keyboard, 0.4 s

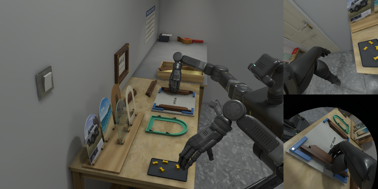R 265 763 1672, -2 100 -1, -19 -1 -98, 29, tips 15 23 124, 21 66 126, 4 66 125, -12 65 122, -28 63 109. L 212 610 746, 0 100 0, 96 0 27, 96, tips 15 12 123, 21 -106 124, 4 -106 125, -13 -107 122, -28 -104 102. Base. Camera 804, 1 43 90, 100 -3 0

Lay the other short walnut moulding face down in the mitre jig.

R> d3 f5 w5 x15
